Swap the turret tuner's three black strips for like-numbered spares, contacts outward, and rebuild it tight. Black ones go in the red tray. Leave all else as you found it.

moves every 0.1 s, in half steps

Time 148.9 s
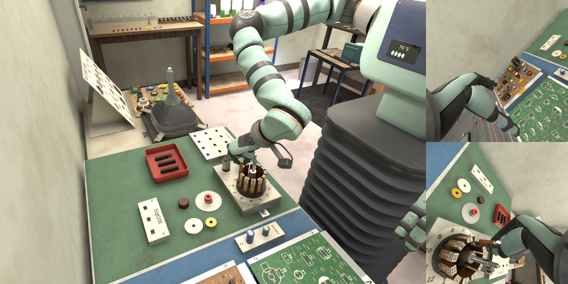C537 R520612380514592538401509515000t512529605i513547606m506537559e522539427 L565563299500600500590500543081t513510603i518411604m503410605e646521262

R502526504e506532504
R502518504
R502514504
R501510502
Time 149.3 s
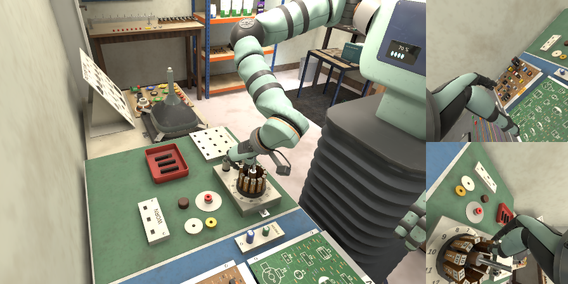C537 R520616380514592537401509515000t512529605i513547606m506537559e523544427 L565563299500600500590500543081t513510603i518411604m503410605e646521262

R501508502
R501506502
hold
hold
hold
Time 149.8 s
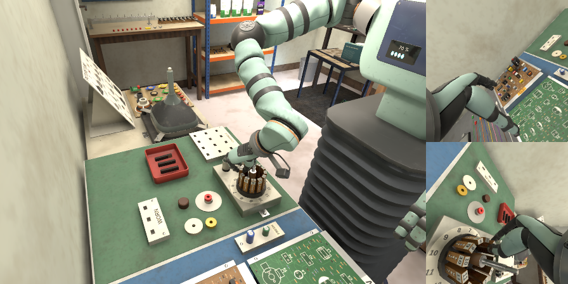C537 R520618380514592537401509515000t512529605i513547606m506537559e524545427 L565563299500600500590500543081t513510603i518411604m503410605e646521262

R502502504
R502506504i500498499
R499504503t500501500i500499500
Rt500499500i500501500
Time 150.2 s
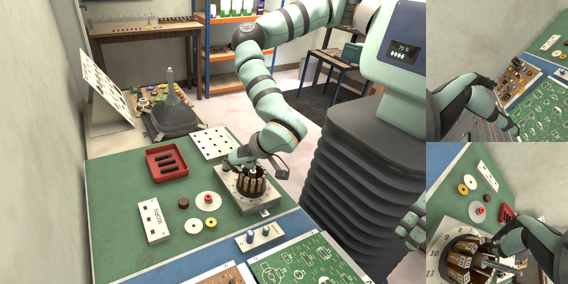C537 R520619380514592537401509515001t512529605i513548606m506537559e524546427 L565563299500600500590500543081t513510603i518411604m503410605e646521262

Rt500498500i500501500
Rt500498500i500502500
R501492502t500497500i499503500
R501486502i499505500m500500501
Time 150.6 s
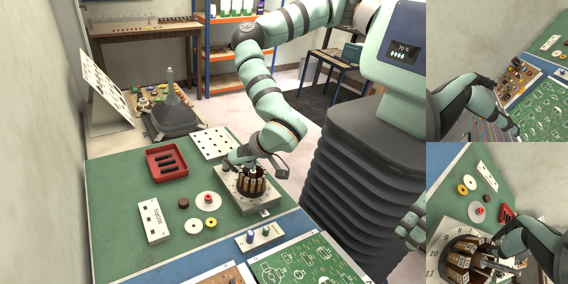C537 R520618380514592537401509515005t512526605i513550606m506537559e524546427 L565563299500600500590500543081t513510603i518411604m503410605e646521262

R501472502t500499500m500500502
R502458504i500502500
R502438504
R501424502m500500501
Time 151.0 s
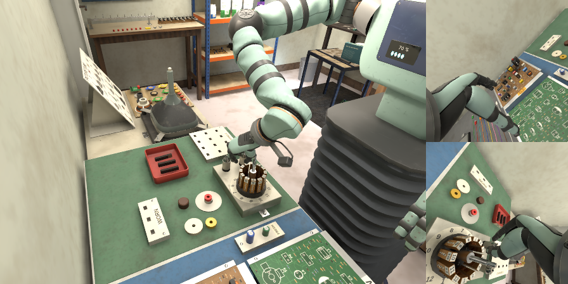C537 R520610380513592537401508514007t512526605i513553606m506537561e522539428 L565563299500600500590500543081t513510603i518411604m503410605e646521262

R501430502
R501448502e495466503
R501468502
R499482503
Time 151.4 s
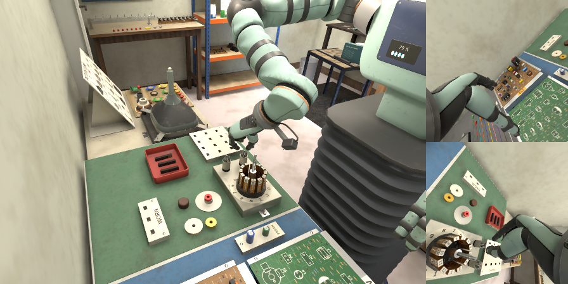C537 R520598380513592537401508514007t512526605i513553606m506537562e520530428 L565563299500600500590500543081t513510603i518411604m503410605e646521262

hold
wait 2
Rt500499500i500502500m500500501
Rt500492501i500511501m499500510
Rt500479501i501523501m498508527
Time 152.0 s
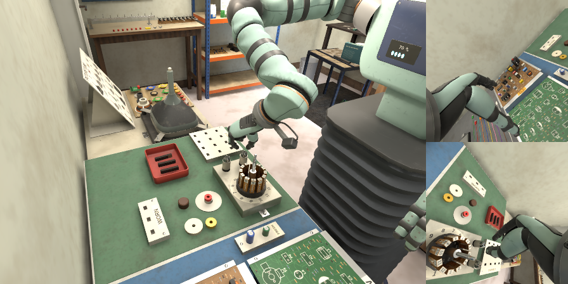C537 R520598380513592537401509515008t512525605i513554606m506537563e520529428 L565563299500600500590500543081t513510603i518411604m503410605e646521262

Rt501470499i503529499m498535539
Rt501472497i506525497m499545532
Rm502541515
Ri504507498m502525502
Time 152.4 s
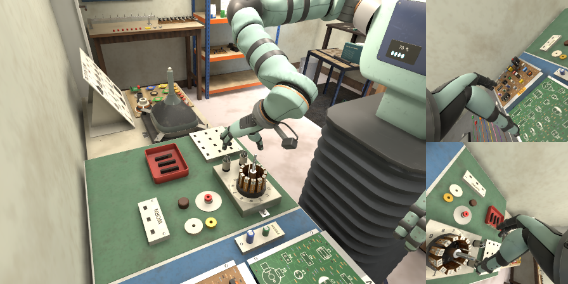C537 R520598380513592537401509515077t513493604i518587605m504578606e520529428 L565563299500600500590500543081t513510603i518411604m503410605e646521262

hold
Ri501501500
hold
hold
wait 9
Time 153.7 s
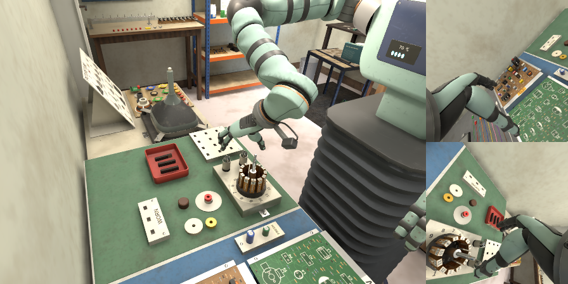C537 R520598380513592537401509515081t513490603i520589604m505590605e520529428 L565563299500600500590500543081t513510603i518411604m503410605e646521262

R496492502496484502500t500507501i500495501m500497500
R490486498492466502500t500514501i500488501m500492500
R485488497489448501500t500517501i500485501m500487500
R480494497487436500500t500515500i500487500m500487500
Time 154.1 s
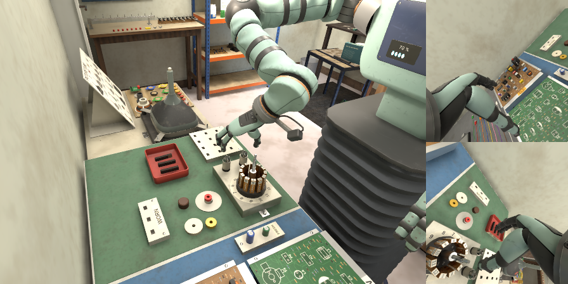C537 R518596378504594535401508491065t513502604i520578605m505582605e520533435 L565563298500600500590500543081t513510603i518411604m503410605e646521262

R478498496484426499500t500513500i500488500m500488500
R475498495483420497500t500511500i500488500m500488500
R472498494482418496500t500504500i500495500m500488500
R472498494483418493500t500503500i500495500m500495500
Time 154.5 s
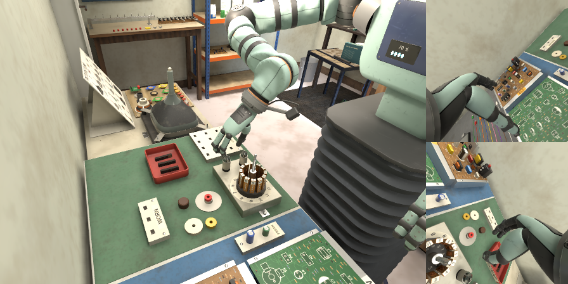C537 R512597376490597522422506437038t513515604i520564605m505566605e521540455 L565563299500600500590500543081t513510603i518411604m503410605e646521262

R472502494486418489500t500502500i500497500m500495500
R470508495486418487500t500501500i500498500m501500500
R470520493488420486500t500501500i500499500m500499500
R471536492490424485500t500499500
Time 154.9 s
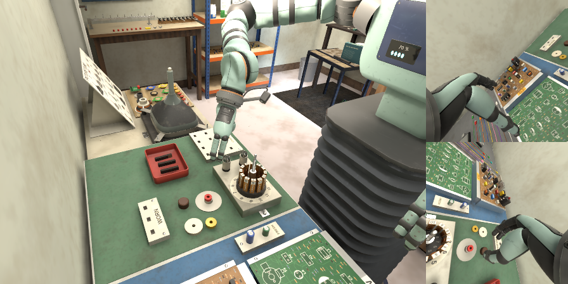C537 R505600374490599507474504404034t513516604i520562605m505563605e523537465 L565563299500600500590500543081t513510603i518411604m503410605e646521262

R471556492493434486500t500502500i500499500m500498500
R476572492495444489500t499501500
R483582493495456491500t500502500i500499500m500499500
R491582496497468495500t500502500i500498500m500499500
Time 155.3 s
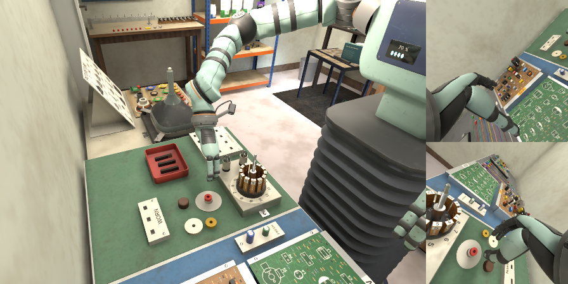C537 R500615372499600501516501401031t513517604i520561605m505561605e524548457 L565563299500600500590500543081t513510603i518411604m503410605e646521262

R497574499499482498500t500501500i501500500
R501562502500490500500i500501500
R501546502t500499500i500501500
R503534501
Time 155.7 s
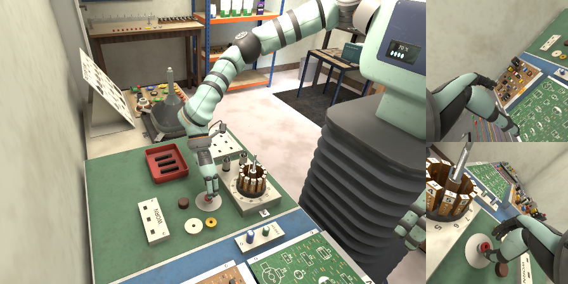C537 R499629372501600500526500403030t513518604i520561605m505561605e527558450 L565563299500600500590500543081t513510603i518411604m503410605e646521262

R503520501
R501508502
hold
hold
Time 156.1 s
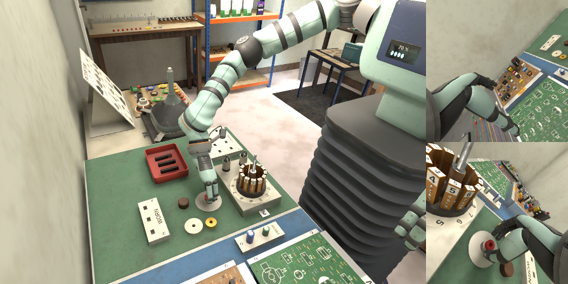C537 R499633372500600500526500403031t513517604i520561605m505561605e528560449 L565563299500600500590500543081t513510603i518411604m503410605e646521262

hold
hold
R501510502
R503522501t500502500i500497500m500498500
R504522503t500504500i500495500m500495500
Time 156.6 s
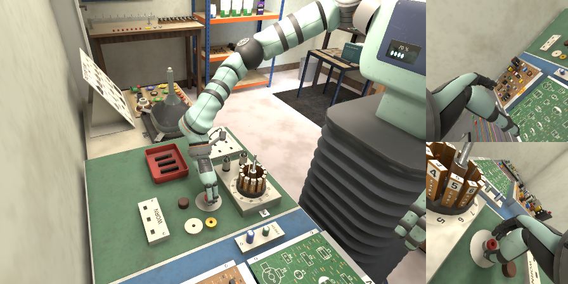C537 R499635372500600500526500403030t513518604i520560605m505560605e529562448 L565563299500600500590500543081t513510603i518411604m503410605e646521262

R502516504t500504500i500495500
R501508502t500504500i500495500m500495500
R501502502t500504500i500495500m500495500
Ri500495500m500495500
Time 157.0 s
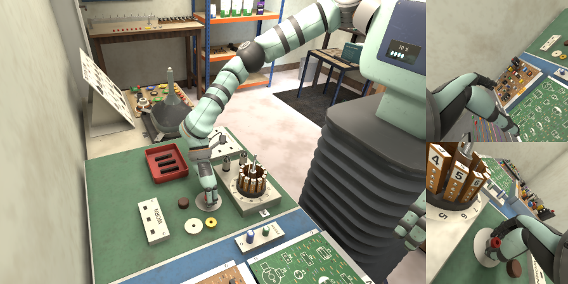C537 R499638372500600500526500403021t513522604i520555605m505555605e530563447 L565563299500600500590500543081t513510603i518411604m503410605e646521262

Rt500499500i500495500m500499500
Rt499500500i500498500
Rt500505499i499498499m500498499
R502500504t501510498i499497498m500495498
Rt501512497i499495498m500494498
hold
R501496502
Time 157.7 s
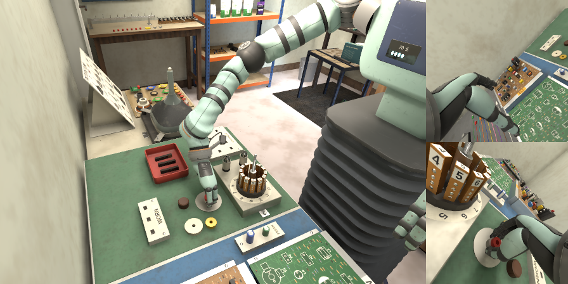C537 R499638372500600500526500403016t513524604i520552605m505553605e530563447 L565563299500600500590500543081t513510603i518411604m503410605e646521262

R501490502
R501476502t500508498i499496499
R501460502t500507498i499497499m500496498e486474516
R504430503e477456525
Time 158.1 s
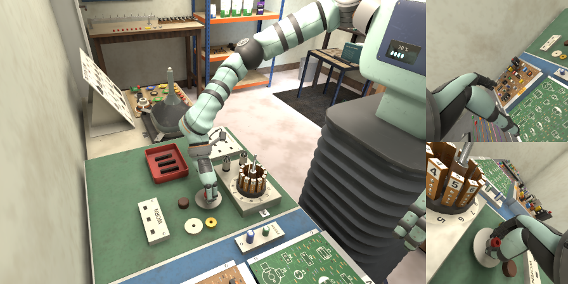C537 R499634372500600500526500403017t513523604i520552605m506553605e528560449 L565563299500600500590500543081t513510603i518411604m503410605e646521262

R503402501e476442532
R504390503t501509498i500496499m499495498e478438532
R509390504t501510498e480438531
R526396507i500495499e487440536
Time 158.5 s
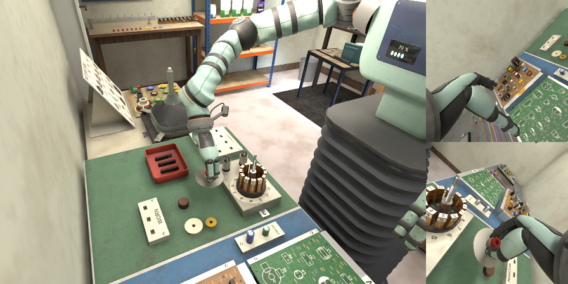C537 R500612372499600500525500403016t513524604i520552605m505553605e523547457 L565563299500600500590500543081t513510603i518411604m503410605e646521262

R548404511m500494498e492440542
R573426519e500448547
R591450523499500498500t500510497e504460547
R593472524
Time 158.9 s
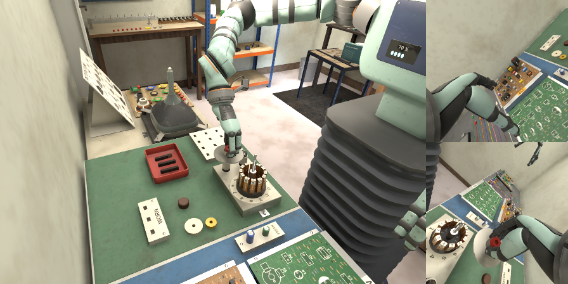C537 R514596376499600500525500403016t513523604i521551605m505553605e523535467 L565563299500600500590500543081t513510603i518411604m503410605e646521262

R585492522
R566506515
R546516510
R523516506
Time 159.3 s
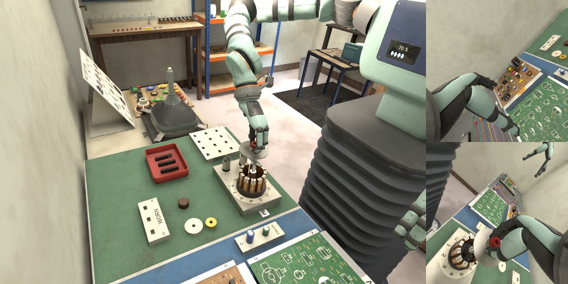C537 R529597379499600500525500403016t513524604i521551605m505553605e524535472 L565563299500600500590500543081t513510603i518411604m503410605e646521262

R508510503t500508498i499497499m500495498
R503504501t500507499m500496499
R503500501
hold
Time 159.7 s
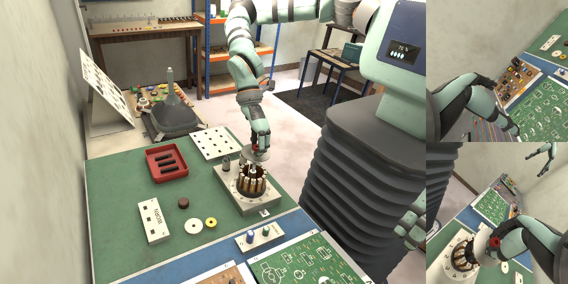C537 R529599379500600500525500403017t513523605i520551605m505553605e524536472 L565563299500600500590500543081t513510603i518411604m503410605e646521262

hold
R503500501
R502502499
R502504499
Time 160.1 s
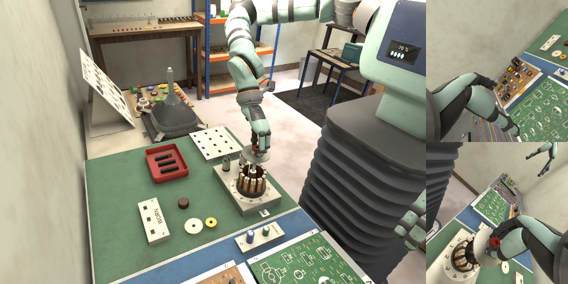C537 R530600379500600500525500403017t513523605i520551605m505553606e524536471 L565563299500600500590500543081t513510603i518411604m503410605e646521262

R503508501
R501512502
R501514502
R503516501
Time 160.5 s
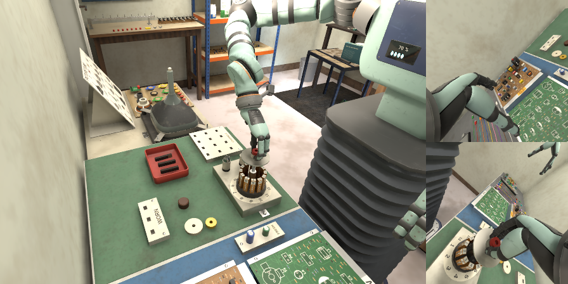C537 R530603379500600500525500403017t513523605i520551605m505553606e525538471 L565563299500600500590500543081t513510603i518411604m503410605e646521262

R503518501
R501530502
R501544502
R503540501
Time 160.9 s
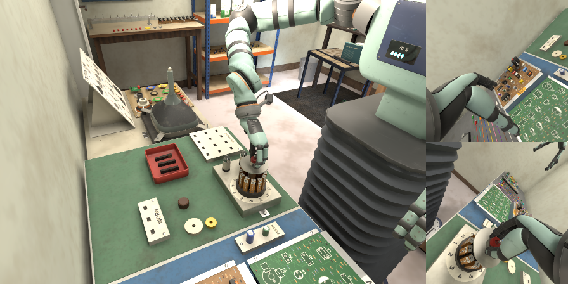C537 R530609379500600500525500403016t513523605i520551605m505553606e525543470 L565563299500600500590500543081t513510603i518411604m503410605e646521262

R501526502t501509497m500495498
R501514502t501508498i499498499m500496498
R503506501
Rt501507498i499497499
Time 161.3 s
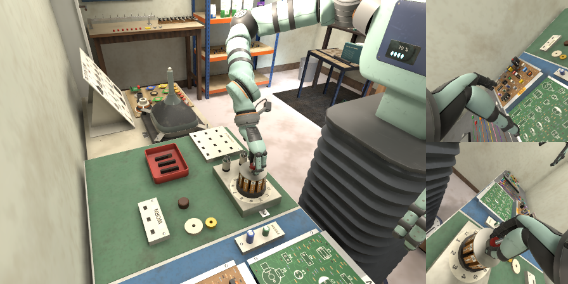C537 R530615379500600500525500403016t513523604i520552605m505553605e526546469 L565563299500600500590500543081t513510603i518411604m503410605e646521262

hold
hold
R501498502500502500500t500504499i500498499m500498499
R501498502500504500500t500500501i500501500m500500501
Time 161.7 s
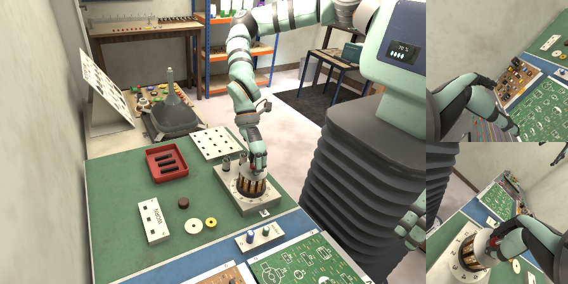C537 R530615379500600500525500403017t513523604i520552605m505553605e526546469 L565563299500600500590500543081t513510603i518411604m503410605e646521262

Rt500499500m500501500
Rt500499500i500502500m500502500
R501494502t500498500i500502500m500503500
R501488502t500497500i500503500m500503500
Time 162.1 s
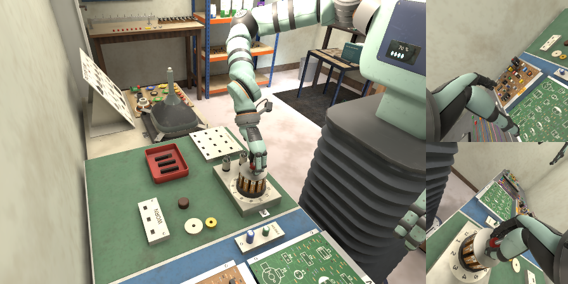C537 R530615379500600500524500403020t513522605i520554605m505555605e526545470 L565563299500600500590500543081t513510603i518411604m503410605e646521262

R503474501t500495500i500507500m500506500
R503458501t500497500
R503440501
R496428497t500499500i500502500
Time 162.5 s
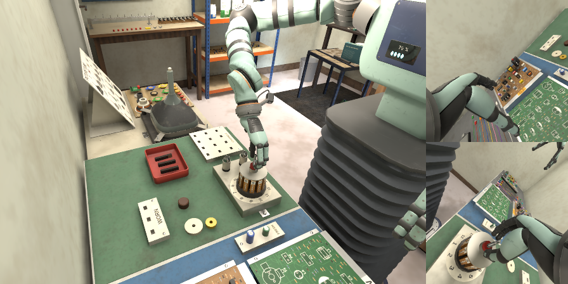C537 R530606379500600500524500403030t513518605i520561605m505561605e525540471 L565563299500600500590500543081t513510603i518411604m503410605e646521262

R475436477t500498500i500502500m500502500
R452456455500498500500
R434478437500496500500
R426498430500496500500
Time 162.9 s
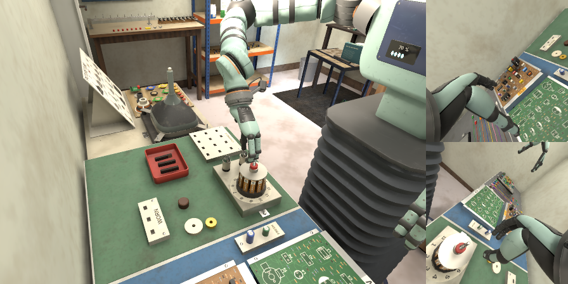C537 R522597372500600500525500403034t513516605i520562605m506563605e522536462 L565563299500600500590500543081t513510603i518411604m503410605e645521262

R430520433498496501500
R435542439498496501500
R445564450
R458580461499498503500
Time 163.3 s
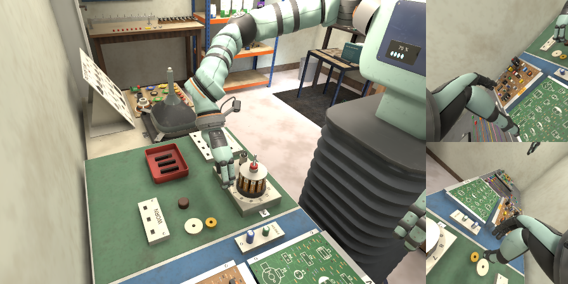C537 R506606356501600500528500404034t513516605i520562605m506563605e522545444 L565563299500600500590500543081t513510603i518411604m503410605e646521262

R475588477
R488588490
R496574497
R501562502
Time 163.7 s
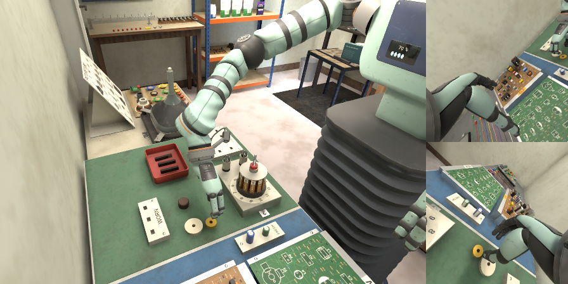C537 R502624352501600500529499404034t513516605i520562605m506563605e527557434 L565563299500600500590500543081t513510603i518411604m503410605e646521262

R502548504
R502534504
R502520504
R501510502
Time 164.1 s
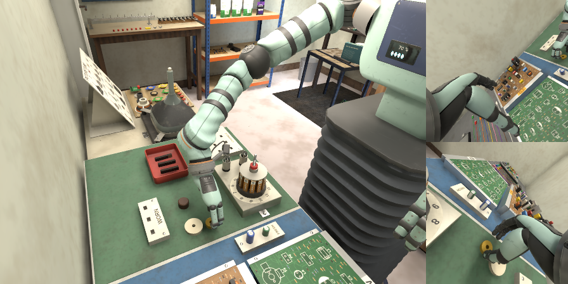C537 R502632353500600500529500404034t513516605i520562605m506563605e530561430 L565563299500600500590500543081t513510603i518411604m503410605e646521262

hold
hold
hold
R501508502
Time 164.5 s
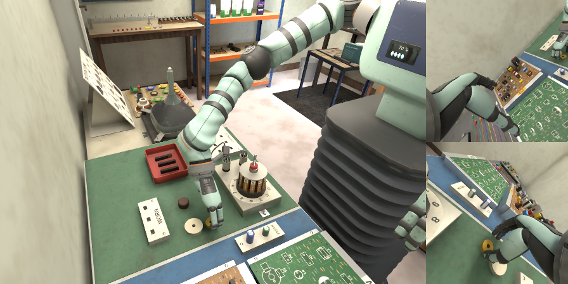C537 R502633353500600500529500404034t513516605i520562605m506563605e531562430 L565563299500600500590500543081t513510603i518411604m503410605e646521262

R499520503t500504500i500498500m500497500
R501520502t500506500i500496500m500495500
R502514504i500496500m500495500
R502508504t500505500i500496500m500494500
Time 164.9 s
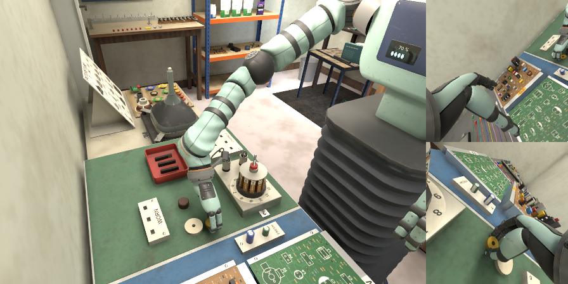C537 R501638353500600500529500404025t513521605i520559605m506558606e533564426 L565563299500600500590500543081t513510603i518411604m503410605e646521262

Rt500499500i500496500m500494500
Ri500496501m500500499
R502498504i500495500m500501499
Ri500494500
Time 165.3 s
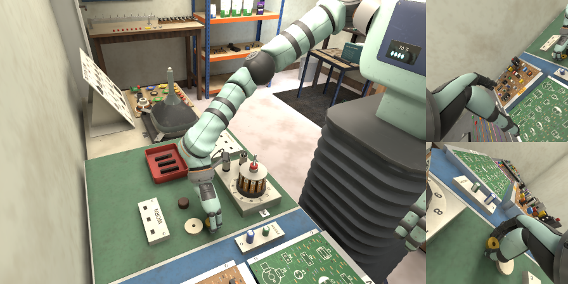C537 R501638353500600500529500404024t513519605i520554606m506558605e533564426 L565563299500600500590500543081t513510603i518411604m503410605e646521262

Rt500504499i500498499m500498500
Rt500509498i499498499m500496499
Rt500508498i499499499
Rt501507499i499497499
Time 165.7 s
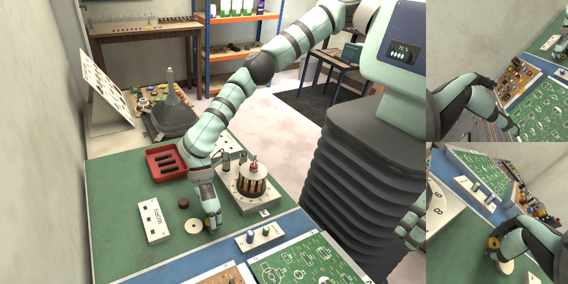C537 R501638353500600500529500404022t513521604i520554605m506556605e533564426 L565563299500600500590500543081t513510603i518411604m503410605e646521262

R501494502t501508499m500496499
R501488502i500496499
R502476504e487484509
R504458503
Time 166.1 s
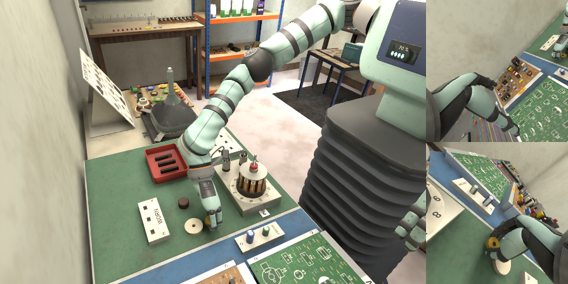C537 R501635353500600500529500404022t513521605i520554605m506556605e532562427 L565563299500600500590500543081t513510603i518411604m503410605e646521262

R501424502t501508498
R502394504500498500500
R510382511500494500500t501509498i499495499m499495499
R519384519499488498500t501510497m499495498
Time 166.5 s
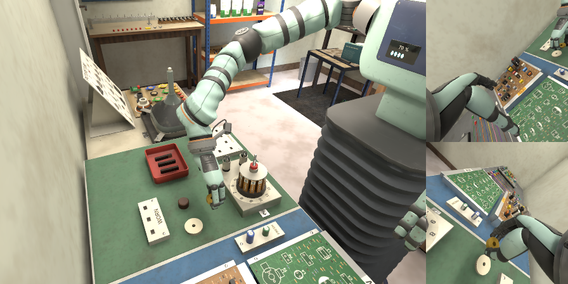C537 R503613354499600500532500405021t513521604i520554605m505556605e525552437 L565563299500600500590500543081t513510603i518411604m503410605e646521262

R536394535499474498500t501511497i499494498m499494498e475442549
R553408551502458499500
R570434567502446499500
R579458576501440497500
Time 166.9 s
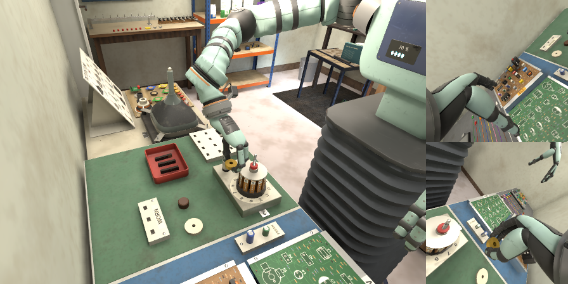C537 R515597366499600500560501420020t513522604i520553605m505556605e521541449 L565563299500600500590500543081t513510603i518411604m503410605e646521262

R579478574501440497500
R570494566501446497500
R553508551501458497500
R538516535501472497500
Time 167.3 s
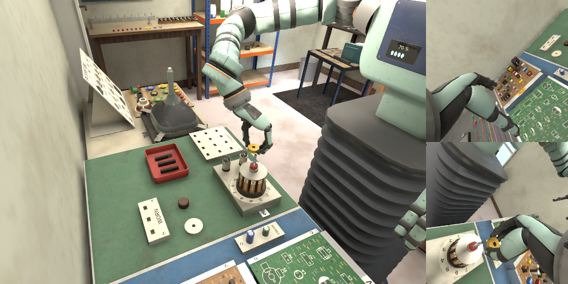C537 R528597378499600500584500446020t513522604i520553605m505556605e522541458 L565563299500600500590500543081t513510603i518411604m503410605e646521262

R521516519501484497500
R508510507
R501504502
R501500502
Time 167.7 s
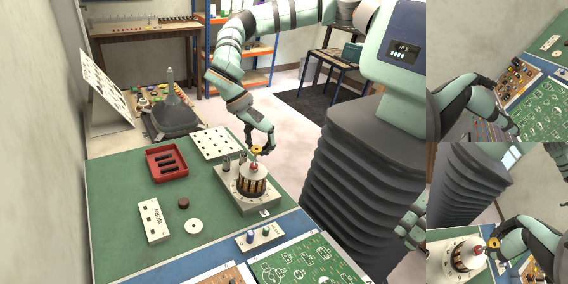C537 R530599380500600500586500450020t513522604i520553605m505556605e522543459 L565563299500600500590500543081t513510603i518411604m503410605e646521262

hold
R503498501
hold
Rt500510498i499496499
R501498502
R501502502
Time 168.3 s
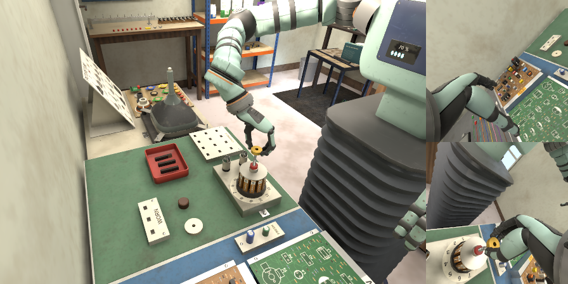C537 R530599380500600500586500450020t513522604i520553605m505556605e522543459 L565563299500600500590500543081t513510603i518411604m503410605e646521262

R501506502
R501508502
R501508502
R504510503
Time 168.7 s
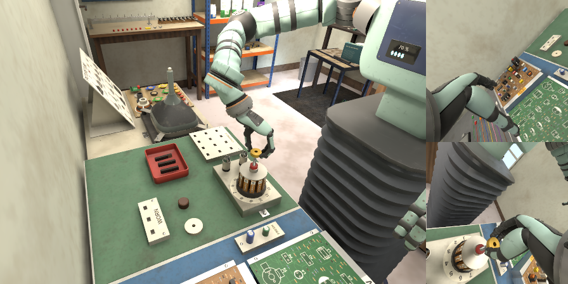C537 R530601379500600500586500450020t513522604i520553605m505556605e523544458 L565563299500600500590500543081t513510603i518411604m503410605e646521262

R504516503
R501526502
R501530502
R501522502
